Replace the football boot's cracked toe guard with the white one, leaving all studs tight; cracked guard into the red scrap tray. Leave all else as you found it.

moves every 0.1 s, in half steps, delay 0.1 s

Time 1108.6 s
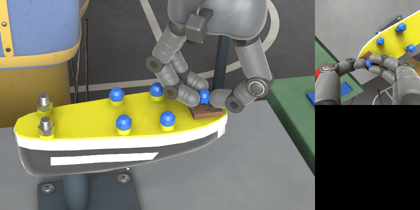C538 R521597381500600500410500544007t500484659i515513660m485514660e416464396

Ri500500499m500495500
Rm500495500
R500498503500498500500t500502499i500498499m500499499
Rt500504498i500496499m500499498
R502498501500498500500i500497499
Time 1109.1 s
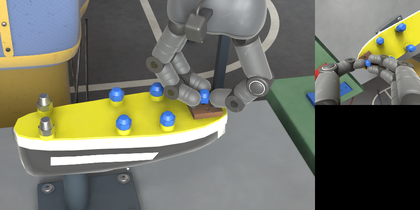C538 R520597381500600500410500544005t500483659i515511660m485511661e416464396

R502498501500498500500t500501500i500500499m500499500
Rt500498501i500502500m500500501
R499498502t500496501i500503500m500502501
Rt500495500i500504500m500503500
Rt500494500i500505500m500504500
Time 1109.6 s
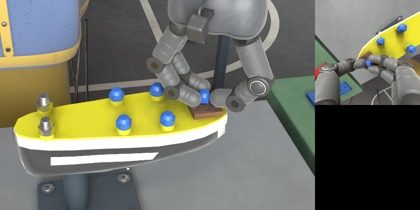C538 R521597381500600500410500543007t500483659i515513660m485512661e416463396

Ri500507500m500510499
Rt500499499i500505500
Rm500505499
Rm500501500
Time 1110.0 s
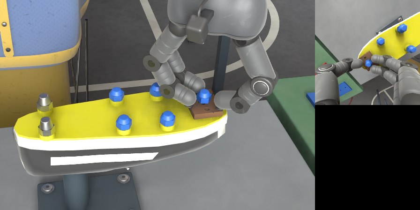C538 R521597381500600500410500543020t500477659i515519660m485520660e416464396

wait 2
R500498503500502500500
Rt500504500i500496500m500496500
R500498503500502500500t500505500i500495500m500495500
Rm500495500
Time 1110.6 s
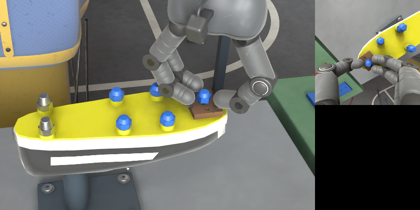C538 R521597381500600500410500544019t500479658i515520660m485520660e416464396

Rt500503500i500495500m500495500
Rt500503500i500495500m500495500
Ri500495500m500495500
Rt500498500i500495500m500495500
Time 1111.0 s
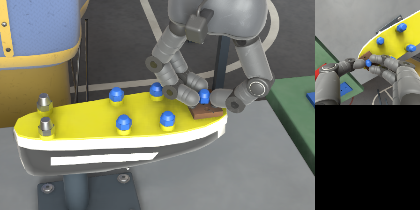C538 R521597381500600500410500544007t500484658i515513660m485513660e416464396

Rt500498500i500501500m500495500
Rt500499500i500499499m500499499
Rt500503499i500498498m500499498
R502498501499498502500t500504498i500496498m500498498
Rt500503499i500498499m500498499
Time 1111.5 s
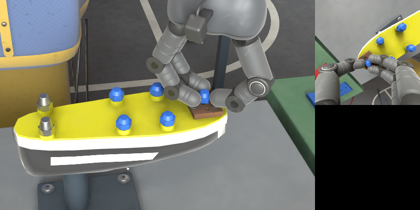C538 R521597381500600500410500544005t500484658i515512660m485511660e416464396

R500498503500498500500t500500499i500501500m500501500
Rt500496500i500506500m500506500
Rt500494501i500508500m500509500
Ri500508500m500509500
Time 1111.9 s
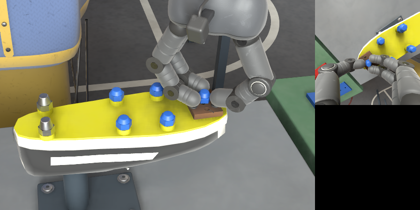C538 R521597381500600500410500543012t500481658i515516660m485516660e417464396

Rm500505500
hold
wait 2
R499498502500502500500
R500498500500504500500t500506500i500496500m500496500
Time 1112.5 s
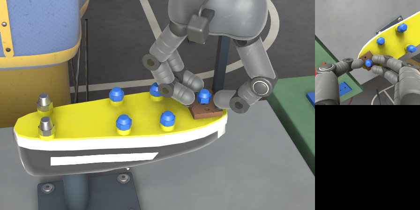C538 R521597381500600500410500543020t500478659i515521660m485520660e417464397

Rt500507500i500495500m500495500
R499498502
Rt500504500i500495500m500495500
Rt500498500i500495500m500495500
